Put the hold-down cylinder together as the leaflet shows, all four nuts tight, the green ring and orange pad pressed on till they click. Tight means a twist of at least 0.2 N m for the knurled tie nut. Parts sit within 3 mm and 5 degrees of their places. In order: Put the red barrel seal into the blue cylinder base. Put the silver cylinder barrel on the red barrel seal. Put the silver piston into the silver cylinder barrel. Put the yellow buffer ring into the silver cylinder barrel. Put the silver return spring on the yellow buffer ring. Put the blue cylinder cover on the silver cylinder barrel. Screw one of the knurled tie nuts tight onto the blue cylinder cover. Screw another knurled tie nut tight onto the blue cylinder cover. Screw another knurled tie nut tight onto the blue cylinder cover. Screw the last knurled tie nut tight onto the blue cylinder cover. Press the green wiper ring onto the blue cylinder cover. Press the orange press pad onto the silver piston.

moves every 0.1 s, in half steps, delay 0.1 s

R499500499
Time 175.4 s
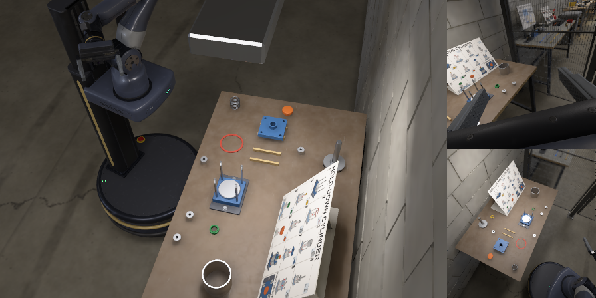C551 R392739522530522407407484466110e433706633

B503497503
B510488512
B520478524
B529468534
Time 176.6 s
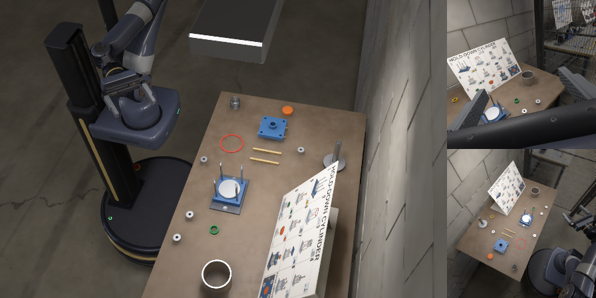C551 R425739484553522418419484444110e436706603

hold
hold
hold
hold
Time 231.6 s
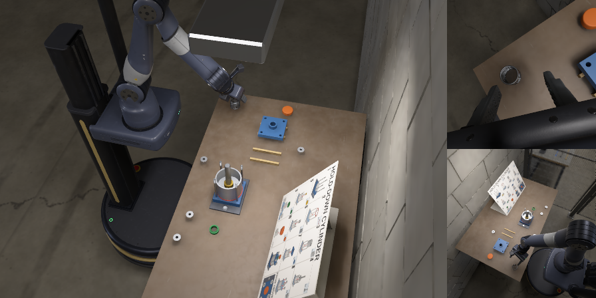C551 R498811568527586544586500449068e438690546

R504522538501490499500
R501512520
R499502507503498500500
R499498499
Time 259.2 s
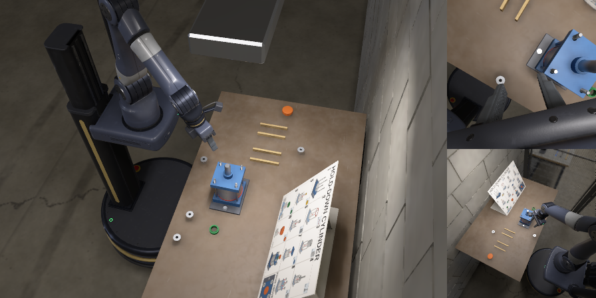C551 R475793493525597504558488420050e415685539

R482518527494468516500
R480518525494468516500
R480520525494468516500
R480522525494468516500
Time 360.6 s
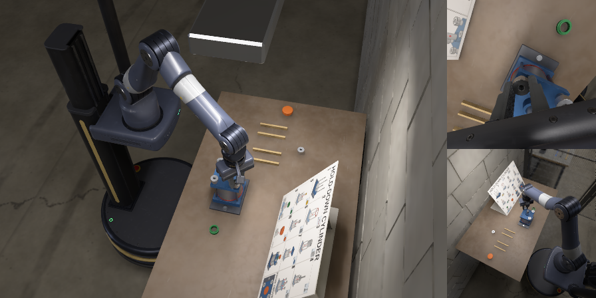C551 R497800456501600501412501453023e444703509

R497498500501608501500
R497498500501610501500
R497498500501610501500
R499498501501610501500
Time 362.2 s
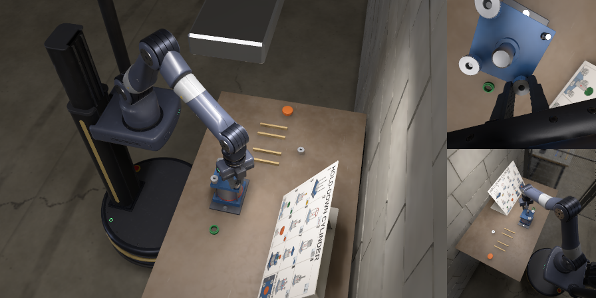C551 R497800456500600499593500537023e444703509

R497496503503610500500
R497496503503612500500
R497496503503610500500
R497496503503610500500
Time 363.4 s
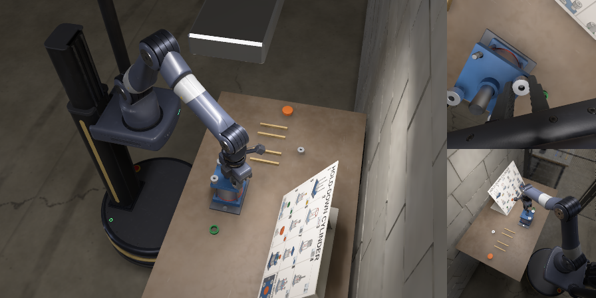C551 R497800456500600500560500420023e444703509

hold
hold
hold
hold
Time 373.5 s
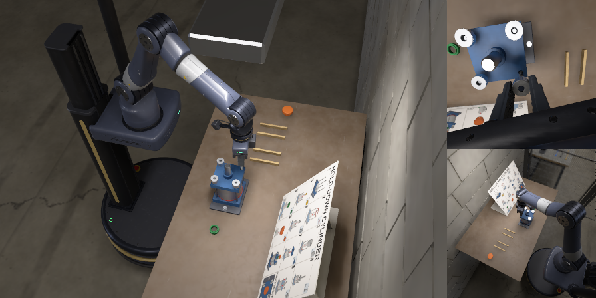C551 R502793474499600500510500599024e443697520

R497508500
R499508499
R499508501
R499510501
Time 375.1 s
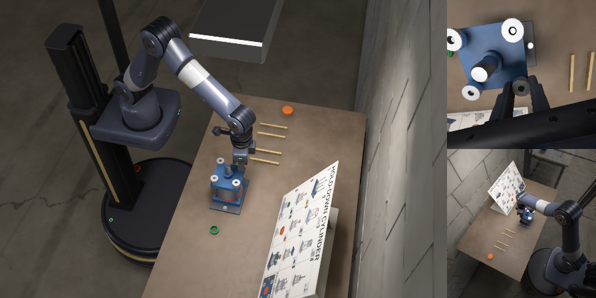C551 R502800474499600500510500599024e445699518

R499500501500600500500
R499500501499600499500
R499500501497600500500
R499500501499600501500
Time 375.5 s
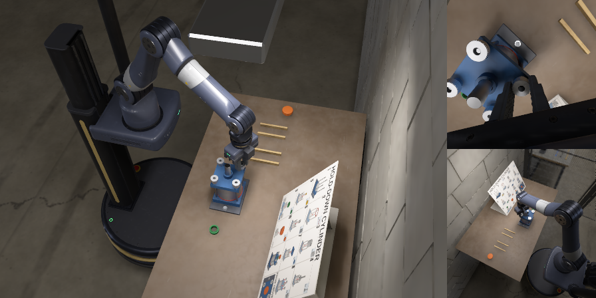C551 R502800474499600500577501563024e445699518

R499500501499602501500
R499500501499602501500
R499500501497602500500
R499500501497602500500
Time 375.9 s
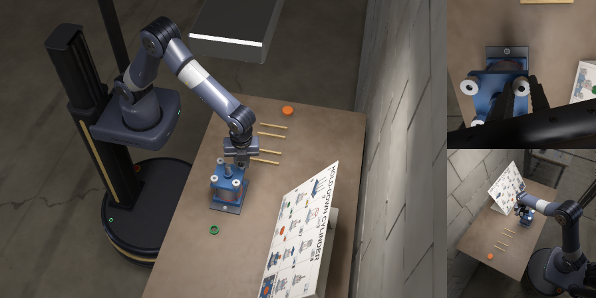C551 R502800474499600500600501492024e445699518

R499500501500602500500
R499500501500600500500
R499500501500600500500
R499500501500602500500
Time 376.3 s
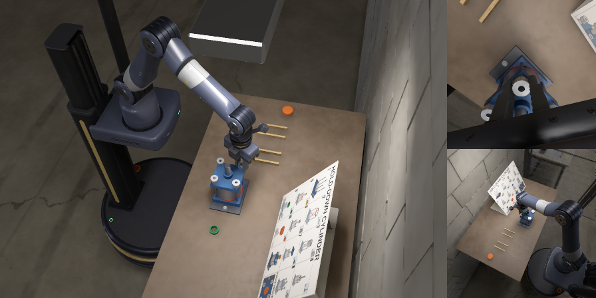C551 R502800474499600500567500425024e445699518

R499500501500602500500
R499500501499600501500
R499500501499600501500
R499500501499594499500
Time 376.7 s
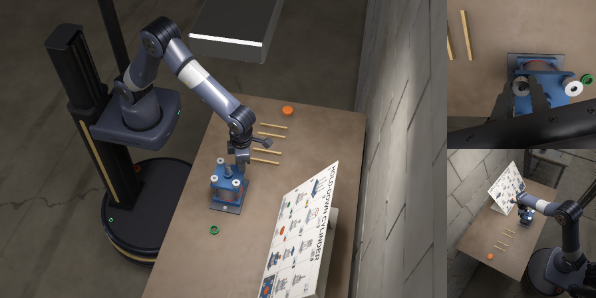C551 R502800474499600500506500400024e445699518

R499500501499560499500
R499500501500522500500
hold
hold
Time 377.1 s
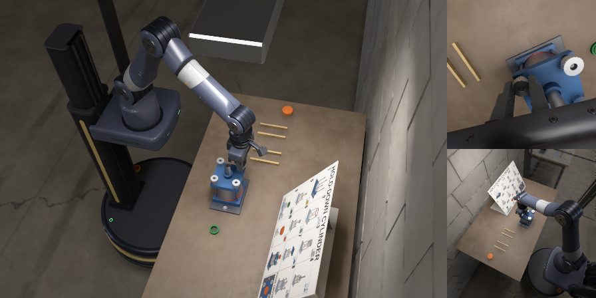C551 R502800474499600500461500408023e445699518

R499500501500500500510
R499500501500500500509
hold
hold
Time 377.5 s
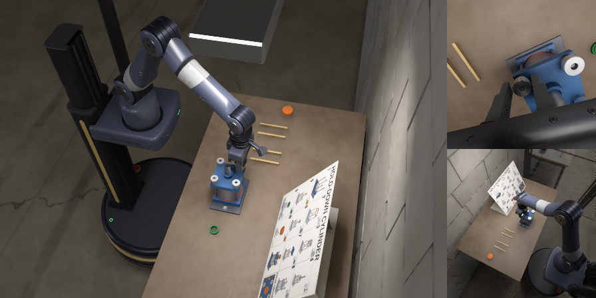C551 R502800474499600500461499408032e445699518

R499498499500492500500
R499498499500456500500
R497498500500416500500
R499498501501398501500
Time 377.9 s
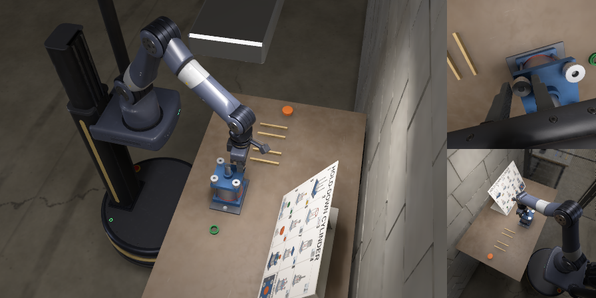C551 R502800474499600500483500401032e445699518

R499500501501394501500
R500500500501394499500
R499498499501396499500
R497498500501396499500
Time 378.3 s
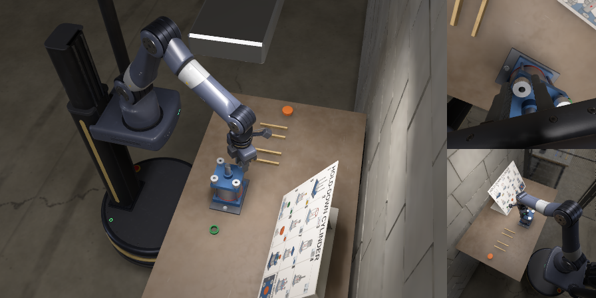C551 R502800474499600500559500419032e445699518

R497500500501394501500
R499500501501392501500
R500498500501394499500
R499498501501392499500
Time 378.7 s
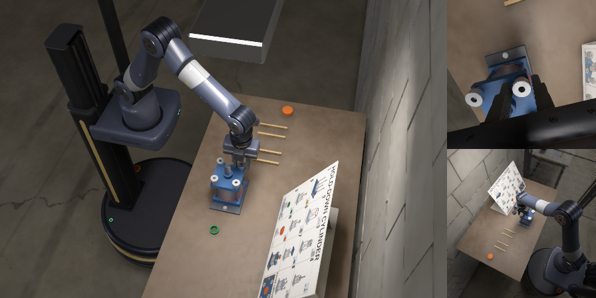C551 R502801474499600500599501485032e445699518

R497498500500394500500
R499500501500394500500
R500500500501394501500
R499498499501394501500
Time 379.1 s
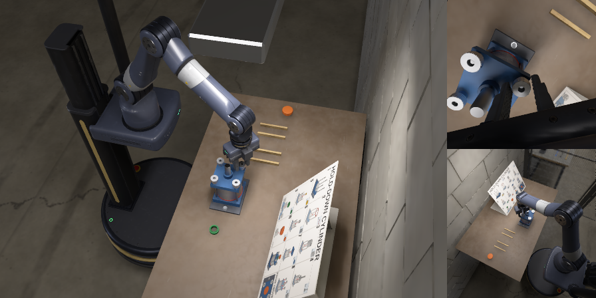C551 R502800474499600499585501552032e445699518

R497498500501396499500
R497498500501394499500
R499500501501394501500
R499500501501394501500
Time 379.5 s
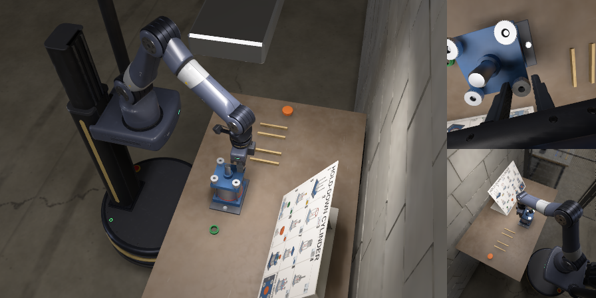C551 R502800474499600500512500599032e445699518

R500498500501394499500
R499498499501394499500
R497500500500394500500
R499500501500394500500
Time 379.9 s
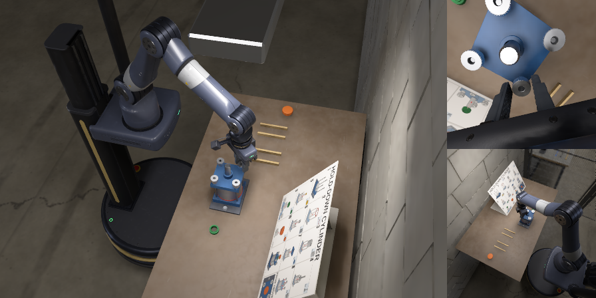C551 R502800474499600500437499578032e445699518

R499498501500394500500
R500498500501396499500
R499498501501396499500
R497500500500394500500
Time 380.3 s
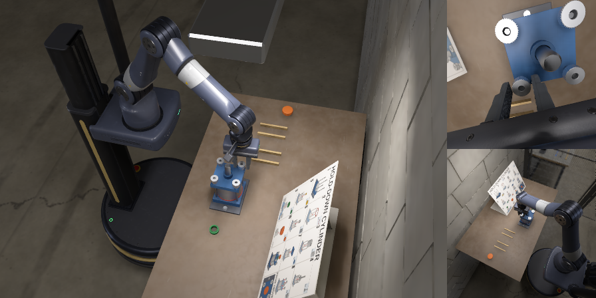C551 R502800474499600500400499509032e445699518

R497500500500402500500
R500500500501438501500
R500498500500478500500
R499498501500496500500
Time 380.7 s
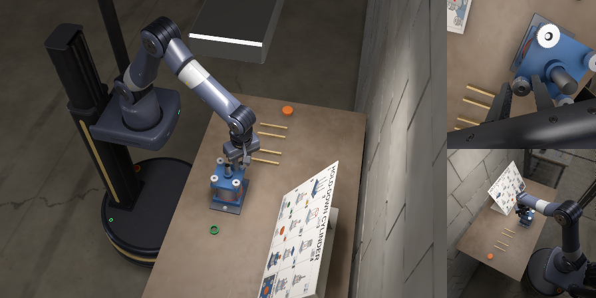C551 R502801474498600500411499454032e445699518

R497498500500500500488
hold
hold
hold
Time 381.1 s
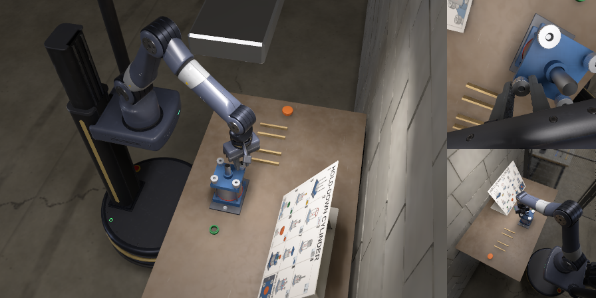C551 R502800474499600500412499453024e445699518

R499500501500508500500
R499500501500544500496
R499500501499584499500
R500498500499604499500
R497498500499606501500
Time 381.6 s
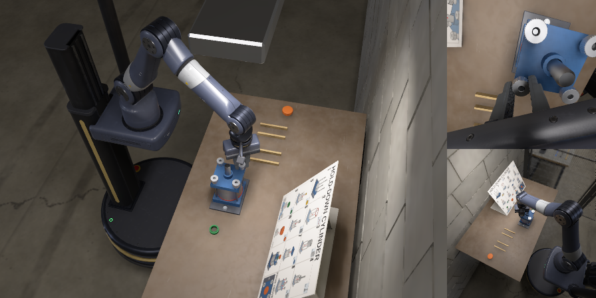C551 R502800474499600500401499484024e445699518

R497498500499606501500
R497498500499604501500
R497498500499608501500
R497498500499606501500
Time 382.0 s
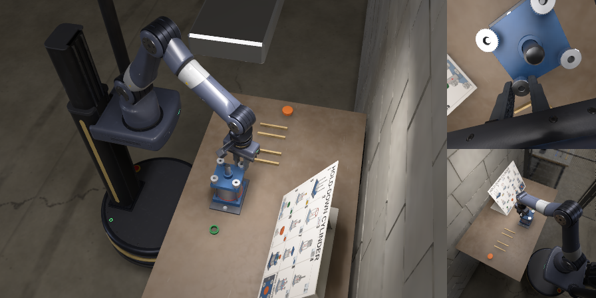C551 R502800474499600500420499559024e445699518

R497498500500606500500
R497498500499608499500
R497498500499606501500
R497498500499604501500
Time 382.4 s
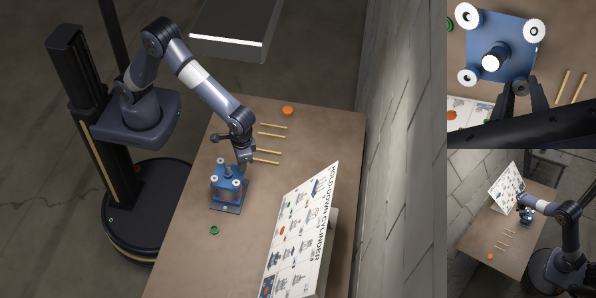C551 R502800474499600500487500599024e445699518

R499498501499606501500
R499498501497606500500
R499498501497606500500
R499498501499608499500
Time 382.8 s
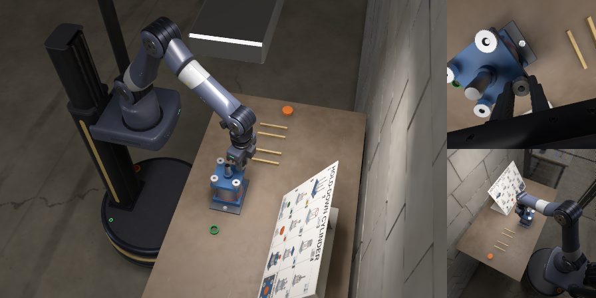C551 R502801474499600500553501585024e445699518

R499498501500606500500
R499498501500608500500
R499498501497608500500
R499498501497604500500
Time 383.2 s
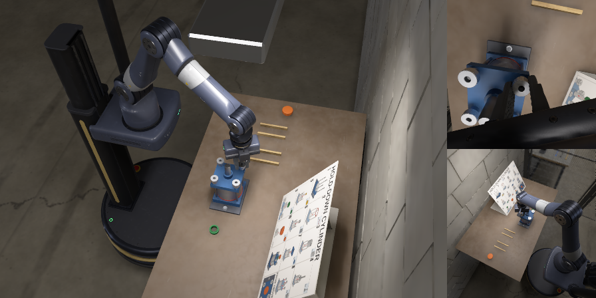C551 R502801474499600500599501510024e445699518

R499498501500606500500
R499498501500606500500
R499498501500608500500
R499498501497606500500
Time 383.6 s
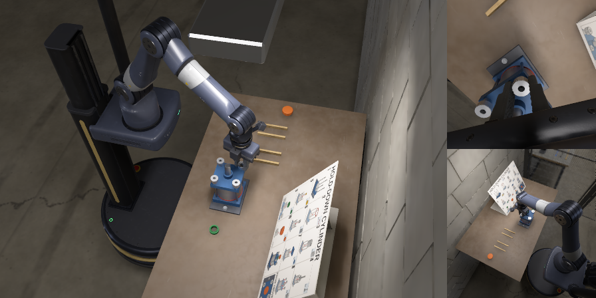C551 R502801474499600500577501436024e445699518

R499498501497608500500
R499498501500606500500
R499498501500606500500
R499498501499600499500
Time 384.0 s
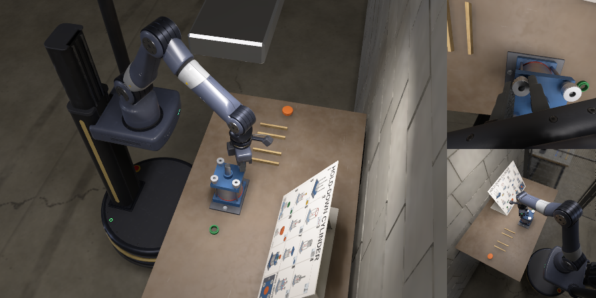C551 R502801474499600500518500402024e445699518

R499498501499564499500
R499498501500522500500
hold
hold
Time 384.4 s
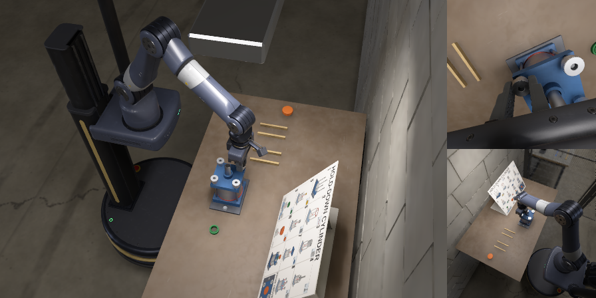C551 R502801474499600500461500408024e445699518

R499498501500500500510
R499498501500500500508
hold
hold
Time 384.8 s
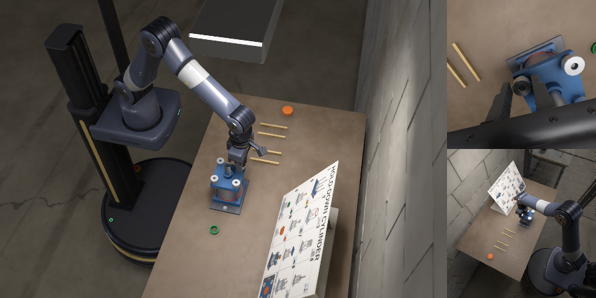C551 R502801474499600500461500408032e445699518

R499498499500476500500
R499498499500434500500
R499498501500404500500
R499500501500394500500
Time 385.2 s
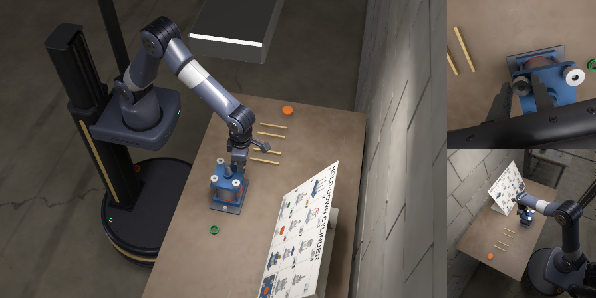C551 R502800474499600500492500400032e445699518

R497500500501394501500
R497498500501394501500
R500498500501394499500
R500498500501394499500
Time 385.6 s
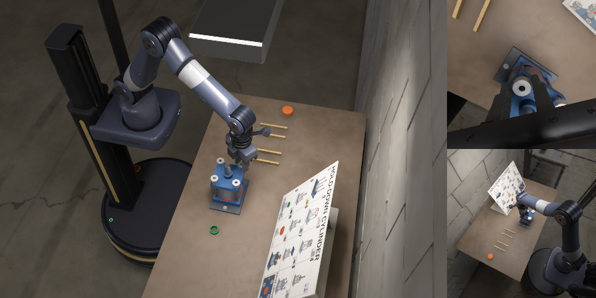C551 R502800474499600500566501425032e445699518

R497500500501394501500
R497500500501394501500
R500500500501392499500
R500498500501394499500
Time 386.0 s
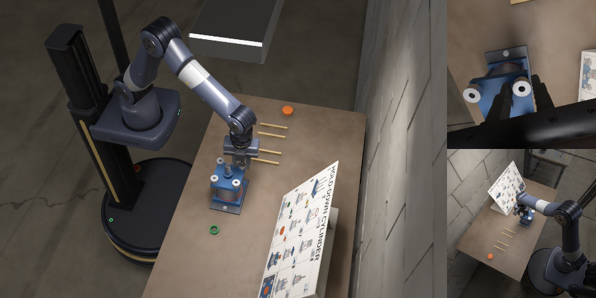C551 R502801474499600500600501495032e445699518

R497498500500394500500
R497498500501396501500
R499498501503394500500
R500500500501394499500
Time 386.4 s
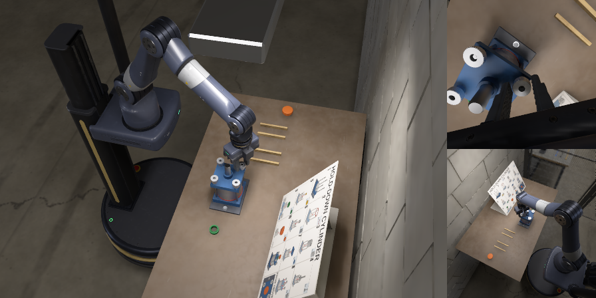C551 R502800474499600500573501568032e445699518

R497500500500394500500
R499498501500394500500
R499498501500394500500
R499498501501394501500
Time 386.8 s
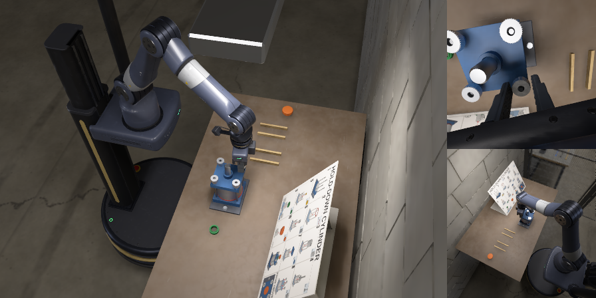C551 R502800474499600500502500600032e445699518

R497500500501394501500
R499500499501392499500
R499498499501394499500
R499498501500396500500
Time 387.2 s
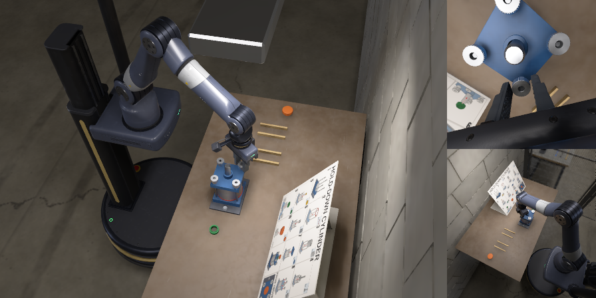C551 R502800474499600500429499571032e445699518

R499500501500396500500
R499500501503394500500
R499498499503392500500
R499498499500394500500
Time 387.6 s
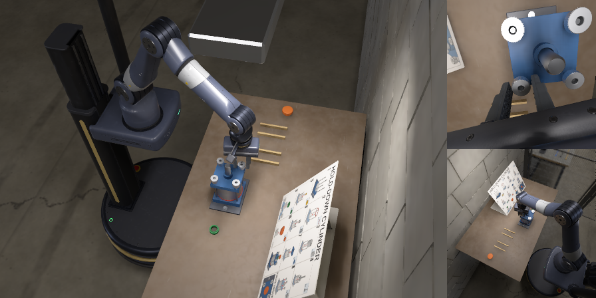C551 R502800474499600500400499509032e445699518

R499498501500420500500
R499498501500460500500
hold
hold
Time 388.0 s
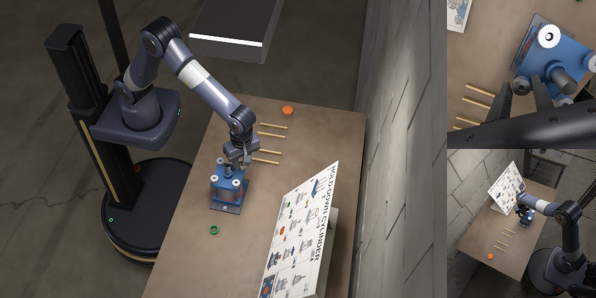C551 R502800474498600500412499453032e445699518

R499500501500500500488
hold
hold
hold
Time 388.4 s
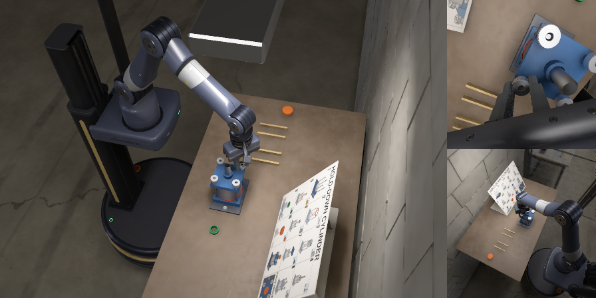C551 R502800474498600500412499453024e445699518

R500500500500524500500
R500500500499566499500
R499500501499596499500
R499498501499606499500
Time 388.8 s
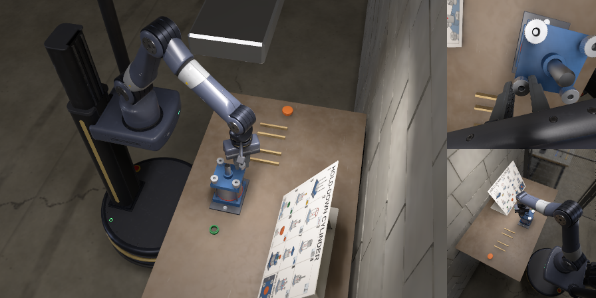C551 R502800474499600500401499484024e445699518

R499498501500606500500
R499498501500608500500
R499498501500606500500
R499498501499606501500
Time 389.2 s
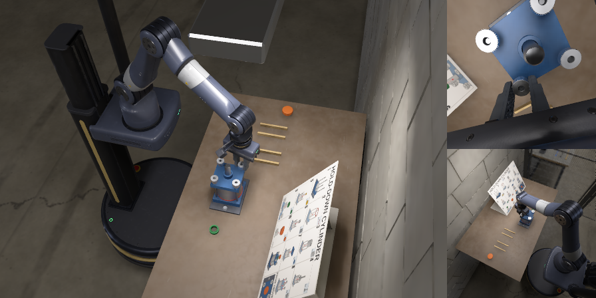C551 R502800474499600500420499560024e445699518

R499498501499606501500
R499498501500606500500
R499498501499606499500
R499498501499606499500
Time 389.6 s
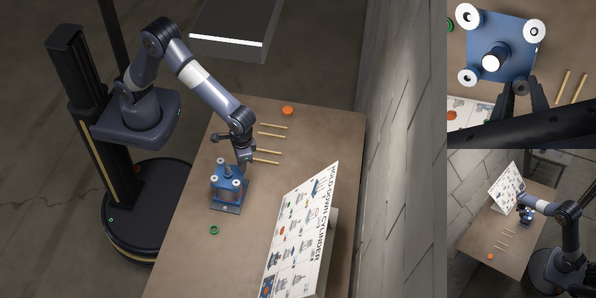C551 R502800474499600500487500599024e445699518

R499498501500606500500
R499498501499606501500
R499498501499606501500
R499498501499606499500
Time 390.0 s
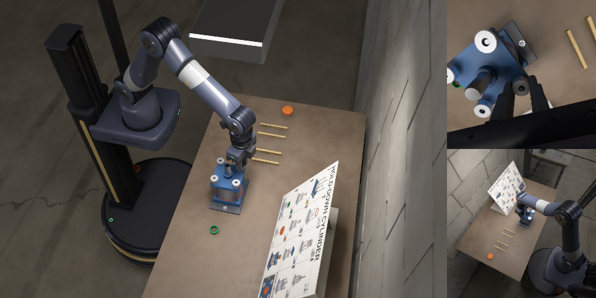C551 R502801474499600500554501584024e445699518

R499498501497606500500
R499498501499606501500
R499498501500608500500
R499498501499606499500
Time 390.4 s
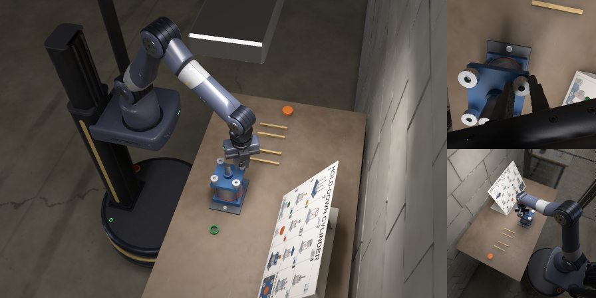C551 R502801474499600500599501510024e445699518

R499498501497606500500
R499498501499604501500
R499498501500606500500
R499498501500606500500
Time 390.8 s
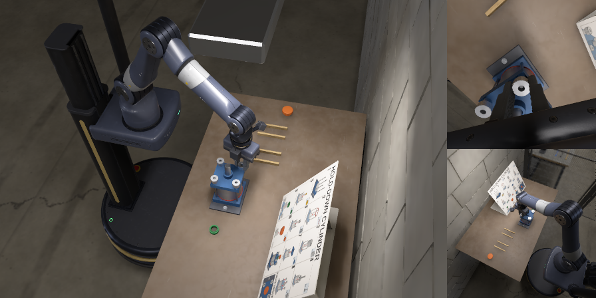C551 R502801474499600500577501436024e445699518

R499498501499606501500
R499498501497608500500
R499498501497606500500
R499498501499606499500
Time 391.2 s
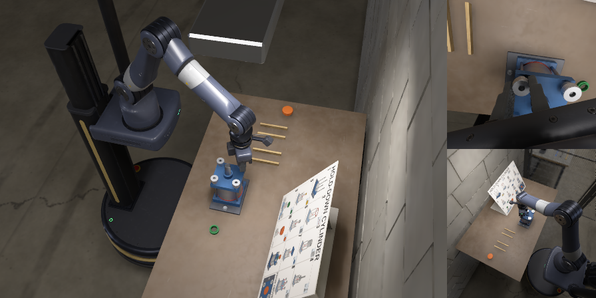C551 R502801474499600500508500400024e445699518

R499498501500582500500
R499498501500540500500
hold
hold
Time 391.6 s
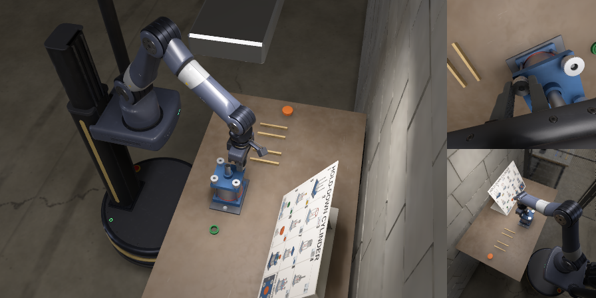C551 R502801474499600500461500408024e445699518

R499498501500500500510
R499498501500500500508
hold
hold
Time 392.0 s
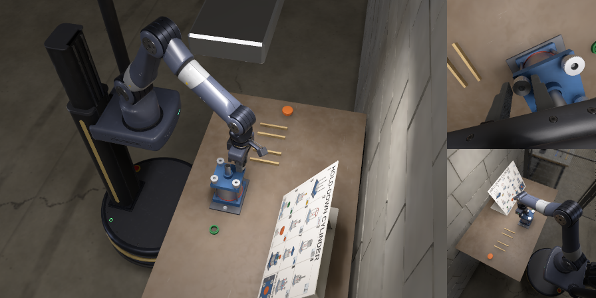C551 R502801474499600500461500408032e445699518

R499498499500492500500
R499498499500454500500
R497498500500414500500
R499500501500394500500
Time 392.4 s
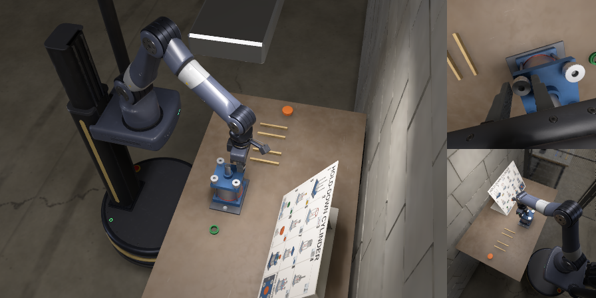C551 R502800474499600500483500401032e445699518

R499500501501390499500
R499500501503392500500
R497498500500390500500
R499498499500388500500
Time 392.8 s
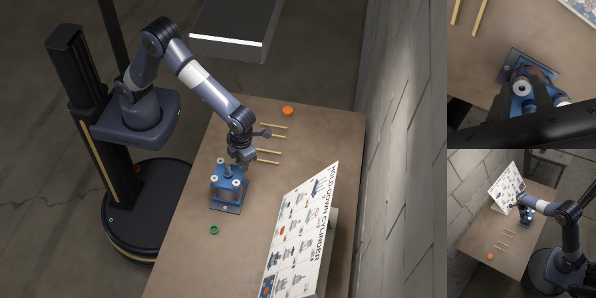C551 R502801474499600500560501420032e445699518

R497498500503390500500
R499500501503390500500
R500498500501392499500
R500498500500390500500
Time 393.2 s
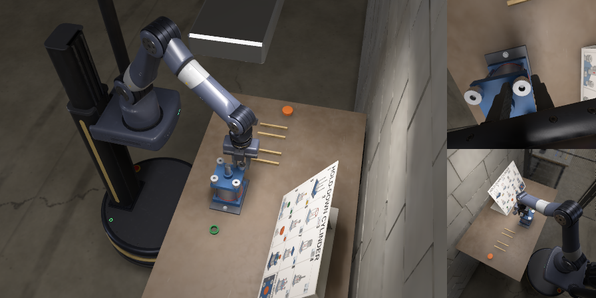C551 R502801474499600500600501490032e445699518

R497498500500390500500
R499500501500390500500
R497500500503392500500
R497500500501392501500
